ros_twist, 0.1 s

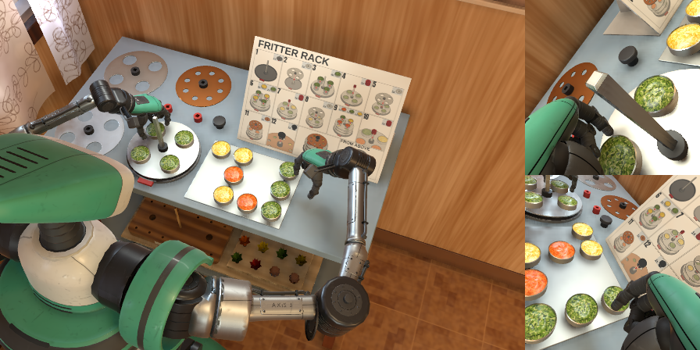R 523 -270 93, -20 17 -97, 64 77 0, 42, tips 15 8 124, 15 86 126, 6 43 74, -10 40 66, -21 39 59. L 545 197 42, 0 0 -100, -91 42 0, 42, tips 15 -8 125, 15 -85 126, 6 -43 71, -10 -41 61, -22 -39 56. Base. Camera -187 -507 1213, 51 25 -83, 43 -90 -1

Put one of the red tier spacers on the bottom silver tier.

right_twist: {linear: {x: 0.000, y: 0.000, z: 0.000}, angular: {x: 0.00, y: 0.00, z: 0.00}}
right_gripper: {position: 0.042}
right_thumb: {thumb_x: 0.000, thumb_y: 0.000, thumb_z: 0.000}
right_index: {index_x: 0.000, index_y: 0.000, index_z: 0.000}
right_middle: {middle_x: 0.000, middle_y: 0.000, middle_z: 0.000}
right_ring: {ring_x: 0.000, ring_y: 0.000, ring_z: 0.000}
right_little: {little_x: 0.000, little_y: 0.000, little_z: 0.000}
left_twist: {linear: {x: 0.083, y: -0.050, z: 0.090}, angular: {x: -0.34, y: 0.15, z: 0.00}}
left_gripper: {position: 0.035}
left_thumb: {thumb_x: 0.000, thumb_y: -0.050, thumb_z: 0.000}
left_index: {index_x: 0.000, index_y: 0.041, index_z: 0.000}
left_middle: {middle_x: 0.000, middle_y: 0.000, middle_z: 0.000}
left_ring: {ring_x: 0.000, ring_y: -0.007, ring_z: 0.015}
left_little: {little_x: 0.000, little_y: 0.000, little_z: 0.000}
cmd_vel: {linear: {x: 0.000, y: 0.000}, angular: {z: 0.00}}
